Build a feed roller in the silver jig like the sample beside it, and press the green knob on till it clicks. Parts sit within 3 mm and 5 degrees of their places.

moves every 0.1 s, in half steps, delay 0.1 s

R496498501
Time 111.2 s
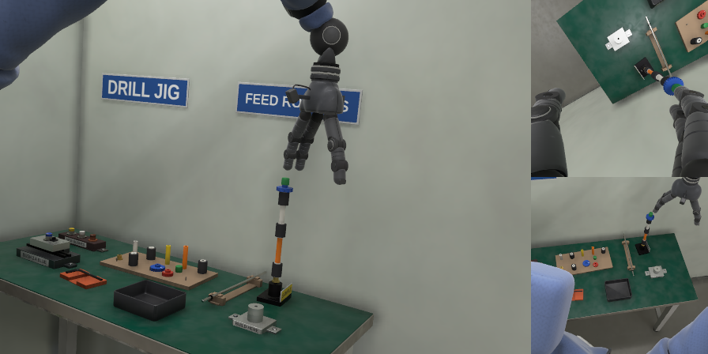C508 R528528514500600500457500590152t500408677i515590678m485590678e485423413

hold
hold
R499496501
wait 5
R494496500t500501500i500499500m500499500
R486490491500496500500t500509500i500491500m500491500
R474486480500490500500t500512500i500488500m500488500
R460492482500480500500t500511500i500489500m500489500
R448502490500472500500t500509499i500490499m500490499
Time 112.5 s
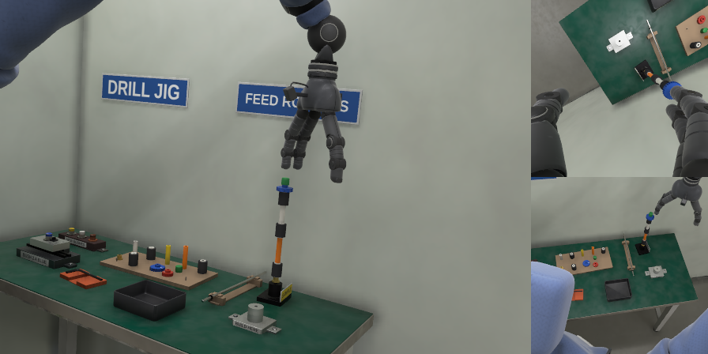C508 R524526511500600500452500588139t500418677i515580679m485580679e484421409

R443512500500468500500t500507500i500489500m500489500
R442516504500464500500t500506500i500489500m500489500e496494496
R443518506499464501500t500506500i500489500m500489500e494494500
R446516506500464500500t500507500i500489500m500489500e497498500
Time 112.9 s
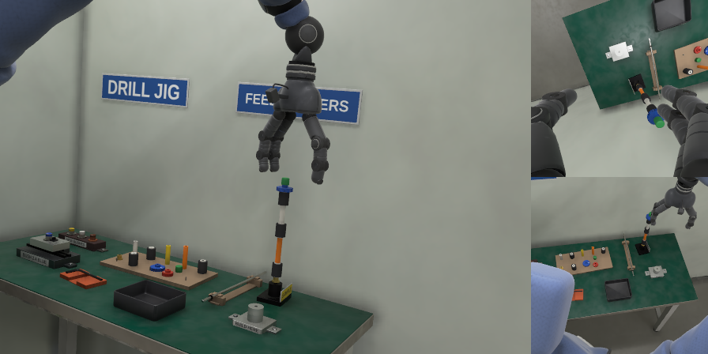C508 R514529511500600500434500575120t500426677i515569678m485569678e483420407

R450516505500464500500t500507500i500489500m500489500
R455514503500464500500t500508500i500489500m500489500
R459512505499464499500t500508500i500489500m500489500
R462512505499464499500t500509499i500490498m500490498
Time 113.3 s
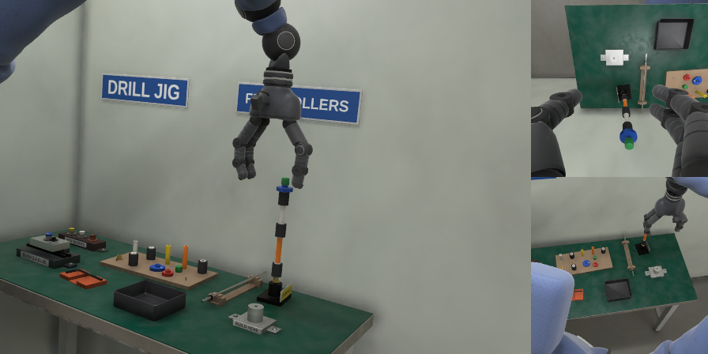C508 R504533511501600499416501554099t500434677i515556678m485556678e482419407

R464510505497464500500t500509500i500495500m500495500e495492510
R469510504497464500500t500509500i500496499m500496499e492490510
R471508504499464499500t500509500
R476508503499464499500t500501500i500496499m500496499
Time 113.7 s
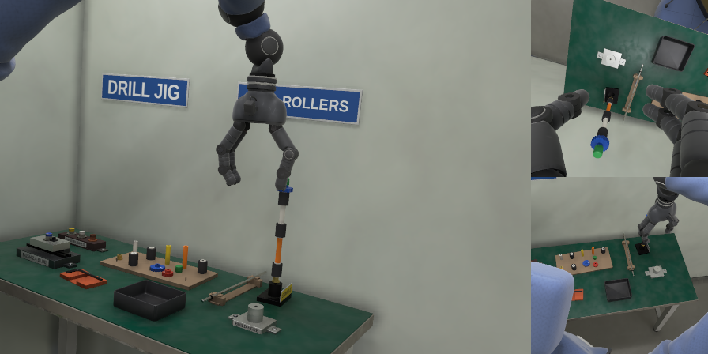C508 R497536512502600498404503529080t500445677i515547678m485547678e480416409

R480508502499464499500t500511499i500489498m500489498
R483508505499464501500t500502500i500499500m500499500
R486508505499464501500t500512499i500494499m500494499
R486508505500464500500t500499499i500506501m500506501e498496507
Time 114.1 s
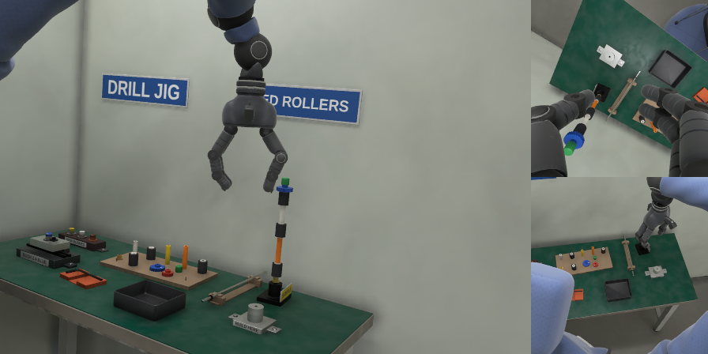C508 R493538513503600498400503501064t500454676i515540676m485540676e479416411

R488506505500464500500e497496506
R490504504499464501500e500500503
R491506505500464503500e503504503
R493506507501464501500e503502503
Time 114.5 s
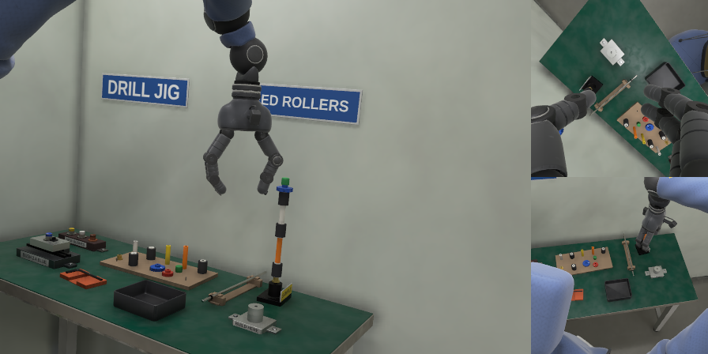C508 R491540514503600498404503473069t500453675i515545677m485545677e478415412

R494506505501464501500e503502503
R493506507500464503500e503504503
R493508507500464503500e504504504
R494510508501464501500e504504504
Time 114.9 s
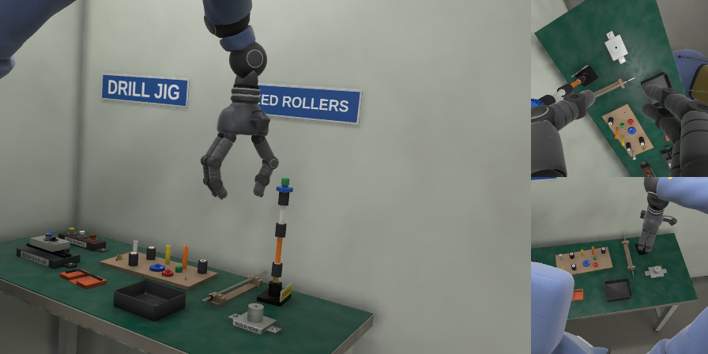C508 R489543515501600499417500445070t500453675i515545677m485545677e478414414

R492512510501466501500
R488514511501470501500
R485518511501478501500
R484520512501486501500
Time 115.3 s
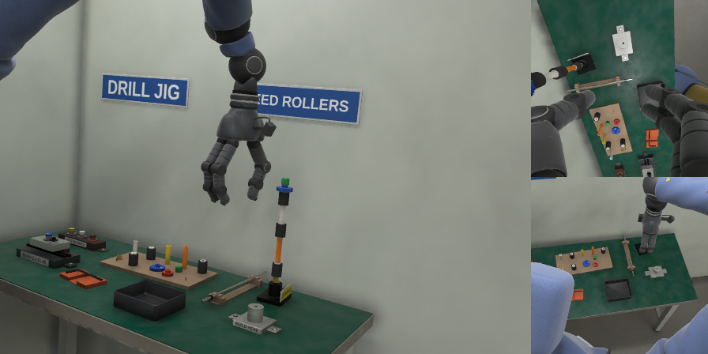C508 R488546517500600500433500426070t500453675i515545677m485545677e479415416

R488512508
hold
hold
hold
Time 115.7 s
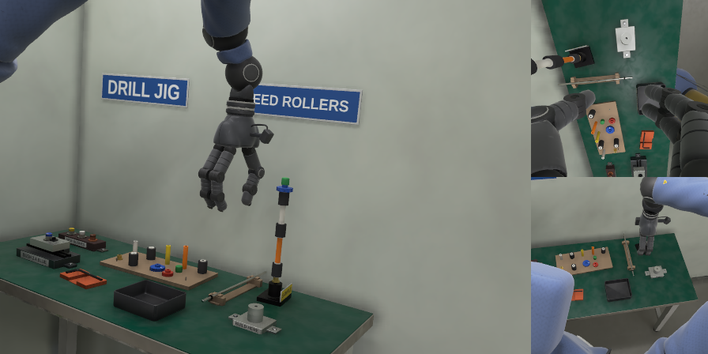C508 R487549518500600500436500423070t500453675i515545677m485545677e480416417

hold
R497496503
R494496503
R496496501
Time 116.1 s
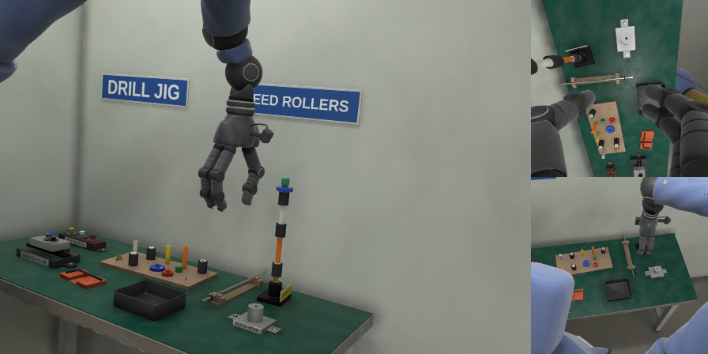C508 R486548518500600500436500423070t500453675i515545677m485545677e480416417

hold
hold
hold
R492516512500494500500t500506492i500492487m500492487
R486536523501488499500t500511486i500488483m500488483e514516530
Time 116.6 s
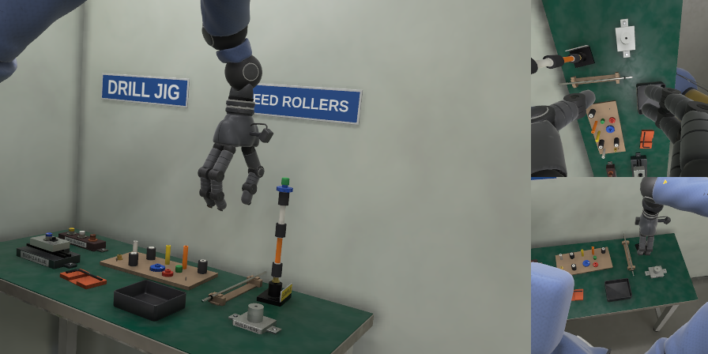C508 R486548519500600500436500423070t500453675i515545677m485545677e480416417

R484546528503478500500t500511484i500489485m500489485e517520533
R486544526504470502500t500509490i500490493m500490493
R488538522504466502500i500490498m500490498
R488536519504464499500t500503499i500493500m500493500
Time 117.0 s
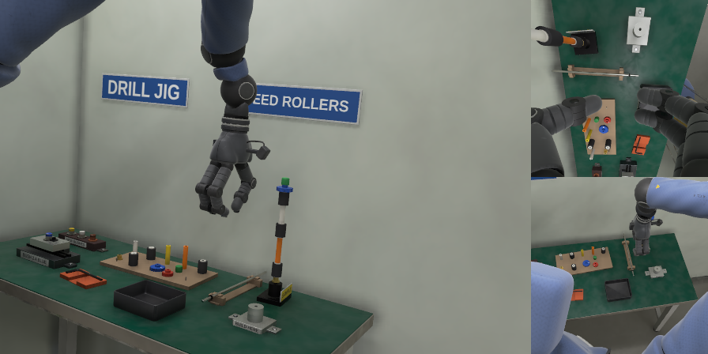C508 R483560525498600502454501411038t500468659i515529660m485529660e484421425

R492530518504464499500t500502500i500495500m500495500
R492526515501464499500t500505500i500496500m500496500e519526515
R494522514502464496500t500507500e526534511
R497518511502464496500t500505500e518524514
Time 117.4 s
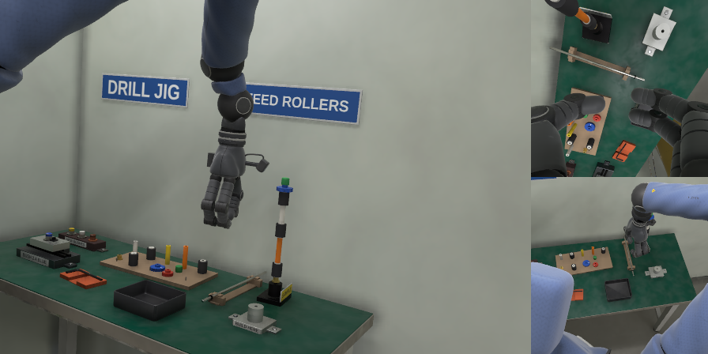C508 R482566528499600503477502403030t500471659i515523660m485523660e486424429

R497514508499464496500t500504500e505508520
R497512508497464494500t500500499i500499500m500499500e497502524
R500512508497466494500t500503498i500495499m500495499e496500525
R501514507499466496500t500501500i500499500m500499500e496500522
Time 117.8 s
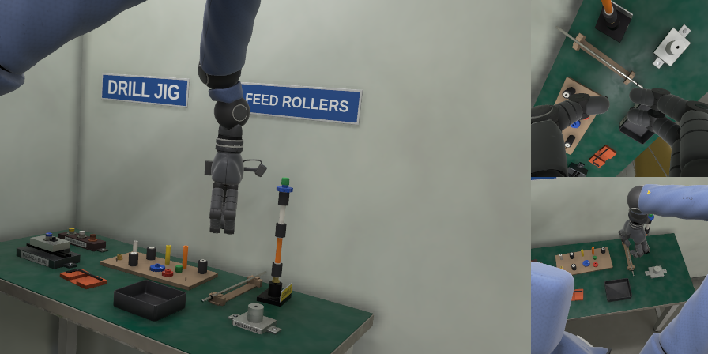C508 R483570530502600502508501400023t500475658i515521660m485521660e487426435

R501516507499464496500t500505499i500497499m500497499e502504520
R504518507499464496500t500501501i500502500m500502500e515522514
R505518509497464497500e525536507
R507522507497464500500i500502501m500502501
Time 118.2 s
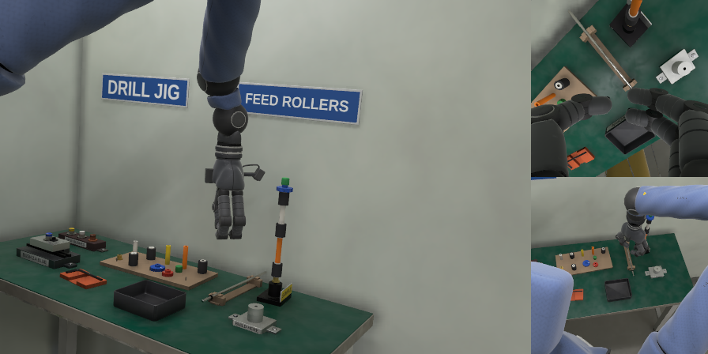C508 R484573531504600501532500405019t500478658i515520659m485520659e487427438

R505522509499464501500
R505522509500464500500t500499500
R508524509499464499500e519530509
R510526508499464501500e530546503
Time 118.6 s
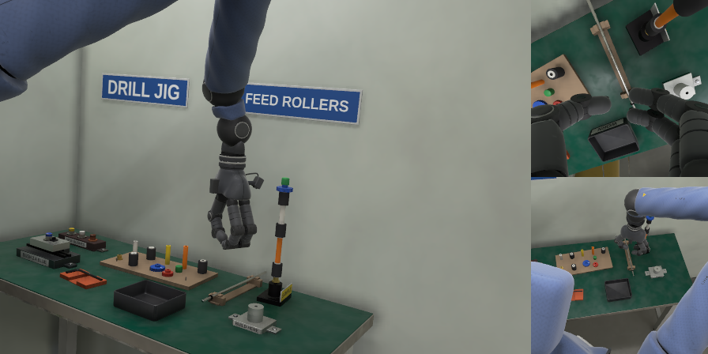C508 R486579533503600501557499418022t500477658i515521660m485521660e490432440

R510530508499464501500e524538505
R510530508500466500500e515528511
R508532509500466500500e521538511
R507536507499468501500e531554502
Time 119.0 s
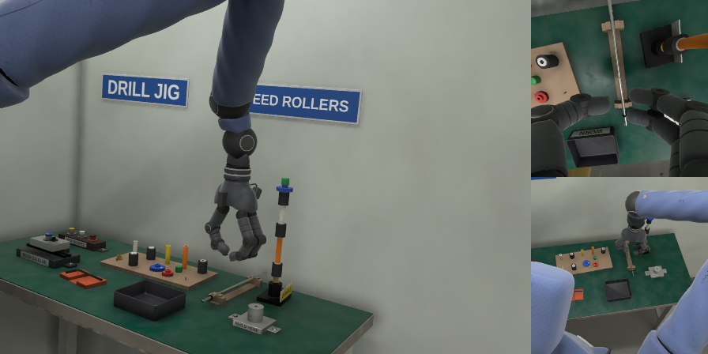C508 R489587535501600500579499439022t500477658i515521660m485521660e495441443

R505540506500478503500
R504536504500488500500
R499520501501494499500
R496504501
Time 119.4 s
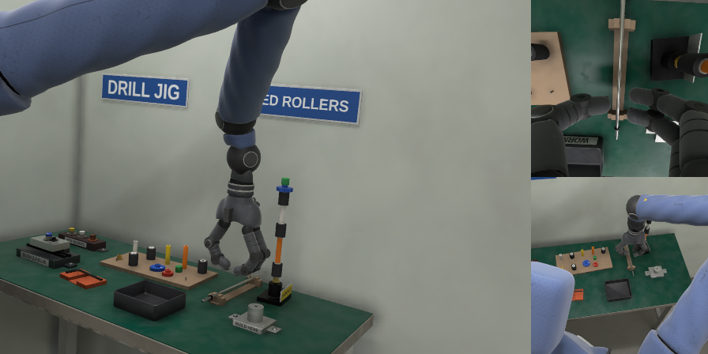C508 R490594535500600500586500449022t500477658i515521660m485521660e499448444

hold
hold
R496512498
R494528497
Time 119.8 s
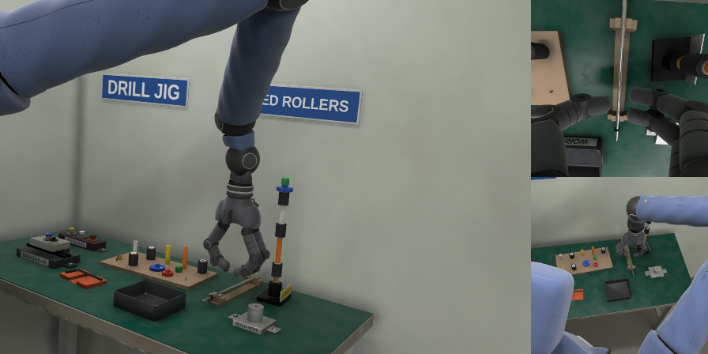C508 R490596535500600500586500449022t500477658i515521660m485521660e499449444

R494534497
R499532499t500501500
R497528500t500503499i500498499m500498499
R497526500t500501500i500499500m500499500
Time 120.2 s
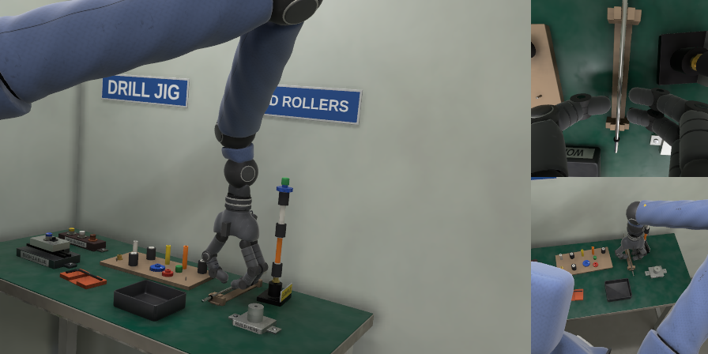C508 R489603535500600500586500449021t500478658i515521660m485521660e501454446

R497514500t500503499i500497499m500497499
Rt500505498i500496498m500496498
Rt500506498i500495498m500495498
Rt500502501i500497501m500497501
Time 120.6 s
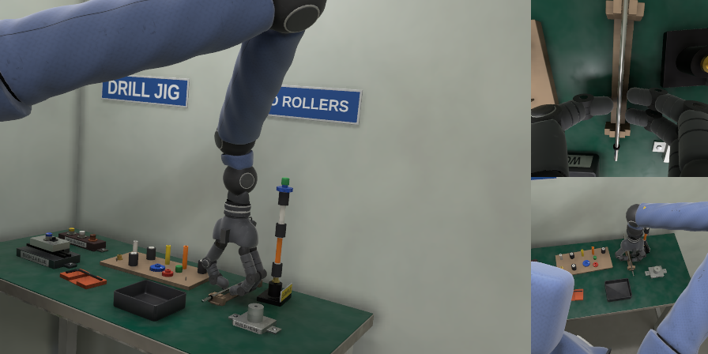C508 R489605535500600500586500449012t500483656i515517658m485517658e502456446

Rt500501502i500497502m500497502
Rt500501502i500497502m500497502
Rt500503501i500495500m500495500
Rt500504501i500495500m500495500
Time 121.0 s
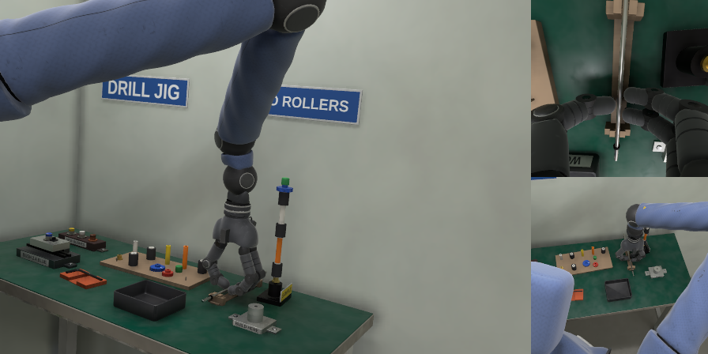C508 R489605535500600500586500449007t500484658i515514660m485514660e502456446

Rt500504500i500495500m500495500
Rt500504500i500495500m500495500
Rt500501498i500498498m500498498
Rt500506495i500496496m500495496
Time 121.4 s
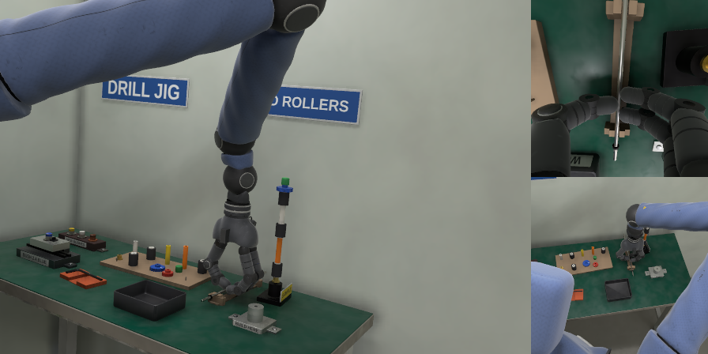C508 R489605535500600500586500449001t500487659i515510661m485510661e502456446

Rt500510492i500493494m500493494
Ri500492495m500492495
Rt500509496i500493497m500493497
hold
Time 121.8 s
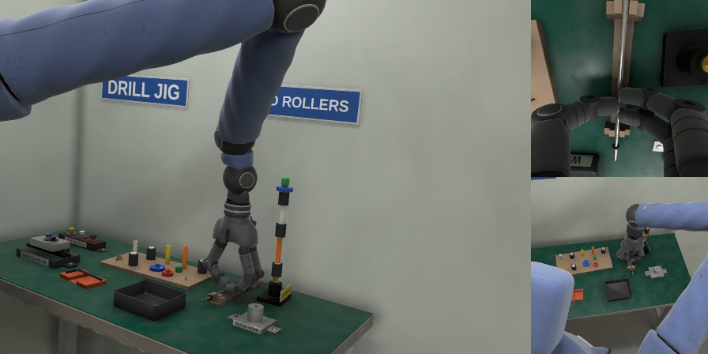C508 R489605535500600500586500449000t500489657i515509659m485509659e502456446

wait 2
R491480487
R483458475499500501500
R476446473497508506500e492468470
R470446479495516510500
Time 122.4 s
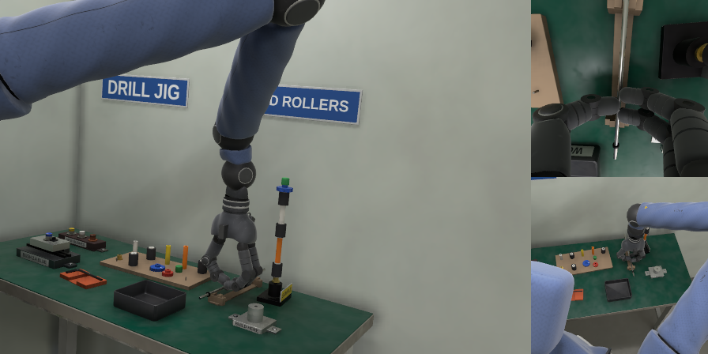C508 R487600531499600500585500448000t500489658i515509659m485509659e501450441

R467450487494524514500
R464454490492530518500
R465458491491532519500
R466458493489532521500
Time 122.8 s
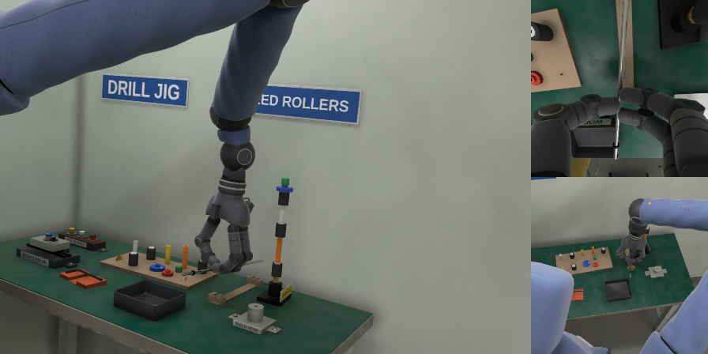C508 R480590528490599497576506435000t500489658i515509659m485509659e500448437

R466460495488530519500
R466462495486530518500
R466464495485532519500
R469464496485532519500e506510489
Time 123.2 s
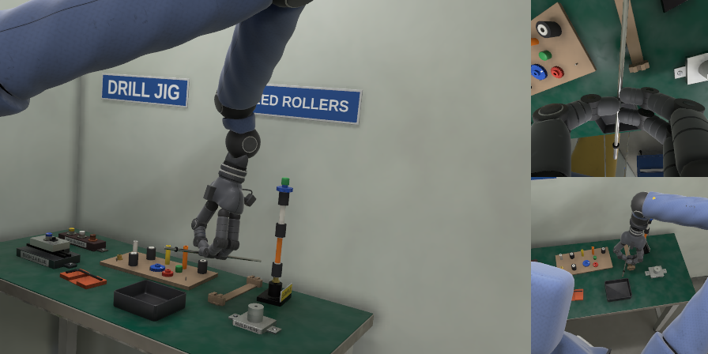C508 R472581526474596493554508416000t500489658i515509659m485509659e502450432

R475468496485532516500
R478472496486532515500
R480476496485532513500
R485476495485532513500
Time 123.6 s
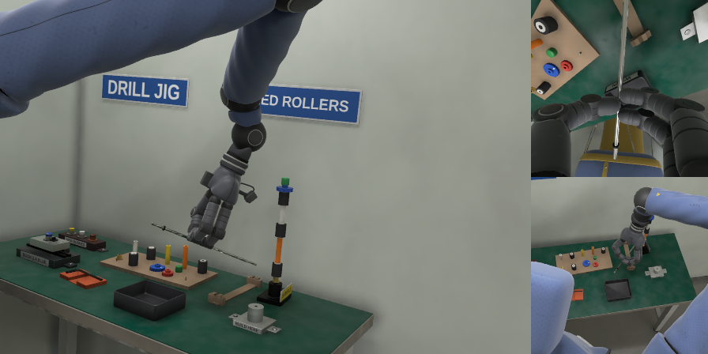C508 R467575525460591491531504405000t500489658i515509659m485509659e503453428

R486480496485532513500
R489482497484532512500
R492482497484532512500
R493484495484532512500
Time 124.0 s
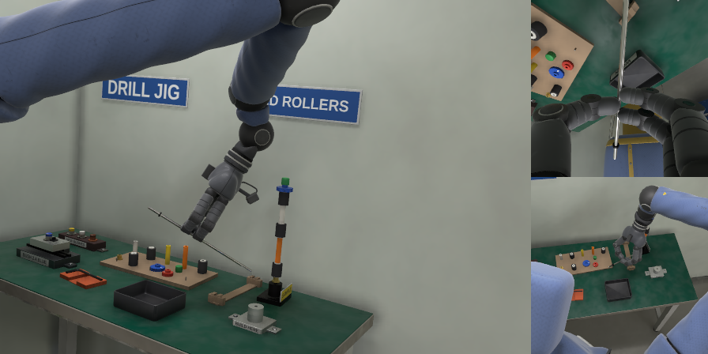C508 R464570524450586492507494400000t500489658i515509659m485509659e506458423

R493486495482532510500
R496488496482532510500
R496488496482532510500e508526476
R499490496482532510500
